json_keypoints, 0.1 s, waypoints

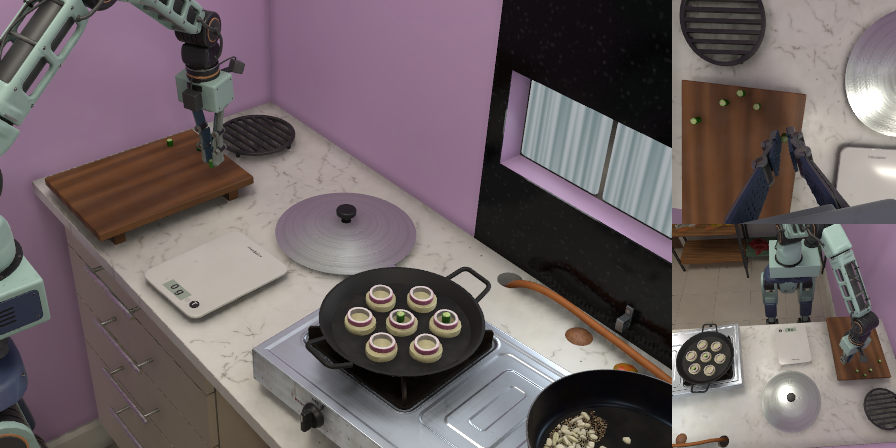R 581 231 110, 6 3 -100, 38 -92 0, 13. Base. Camera -231 -1235 1101, 50 65 -57, 80 -60 2
{"arm": {"points": [573.2, 227.9, 230.0, 574.4, 246.6, 110.4, 587.0, 216.3, 110.3]}, "base": [0.0, 0.0, 0.000]}

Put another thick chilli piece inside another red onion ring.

{"arm": {"points": [575.1, 213.9, 260.0, 576.3, 232.5, 140.3, 589.0, 202.3, 140.3]}, "base": [-0.1, 0.1, 0.000]}
